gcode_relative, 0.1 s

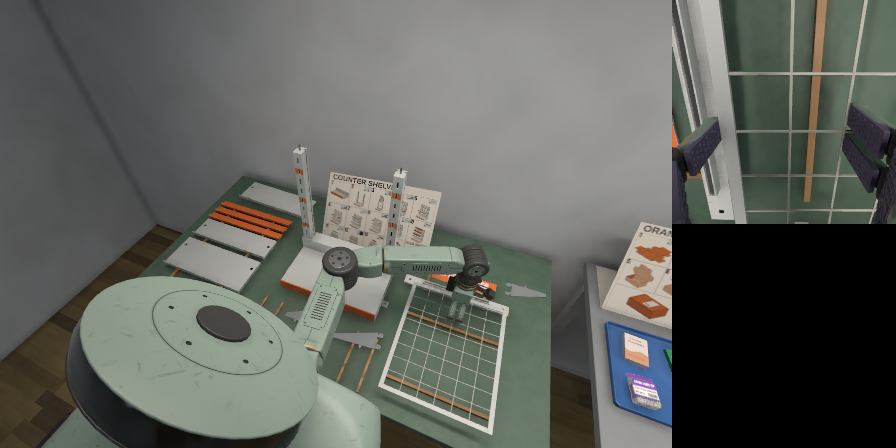R 749 -280 816, 3 -2 -100, -100 -1 -3, 101. Base. Camera 58 -198 1796, 64 31 -70, 41 -91 -2

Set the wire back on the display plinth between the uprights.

G91 G1 X-1.2 Y11.0 Z20.0 A-1.4 B-2.6 C-0.2 S87.8
